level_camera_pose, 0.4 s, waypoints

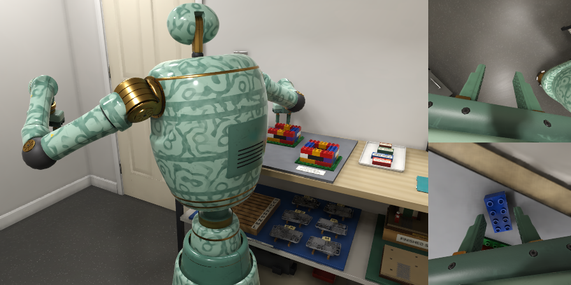R 370 527 1699, 0 100 0, 100 0 10, 45. L -618 404 1136, -18 97 18, 98 17 7, 45. Base. Camera 571, 0 35 94, 100 1 0
R592632675500600500600500510045 L346601534482597518598517507045 B500500500

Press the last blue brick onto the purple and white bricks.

R592634675500600500600500510045
